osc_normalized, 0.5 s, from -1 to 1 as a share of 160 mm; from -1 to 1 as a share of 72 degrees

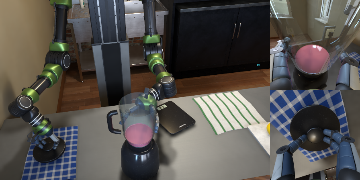R 601 -352 60, -1 -2 -100, -42 -91 2, 42, tips 0 -29 144, 12 30 146, -12 30 146. L 731 50 245, 88 -43 -18, -44 -90 0, 121, tips 0 67 146, 12 -73 147, -12 -70 147. Camera 1385 -51 892, -80 11 -59, 16 99 -3

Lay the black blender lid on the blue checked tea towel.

[0.000, 0.006, 0.004, 0.005, -0.005, 0.000, 0.56, 0.000, 0.000, 0.000, 0.000, 0.000, 0.000, 0.000, 0.000, 0.000, 0.002, 0.005, -0.001, 0.000, 0.000, 0.000, -0.69, 0.000, 0.000, 0.000, 0.000, 0.000, 0.000, 0.000, 0.000, 0.000]
